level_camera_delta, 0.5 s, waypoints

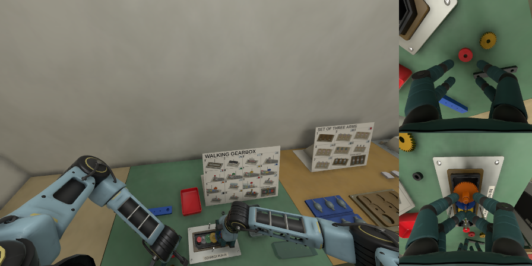R 98 719 149, -17 99 -3, 13 -1 -99, 23, tips 18 -19 131, 19 20 132, -19 6 128, -19 -7 128. L -131 734 105, -12 99 8, -54 0 -84, 39, tips 18 27 131, 19 -28 131, -19 -28 131, -19 28 131. Base. Camera 780, 0 66 76, 100 0 0

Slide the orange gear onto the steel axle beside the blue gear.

R500500500500500500507t500496499i500502499m500516503r500485503 L500500500500500500499i500500500m500500500r500500500 B500500500
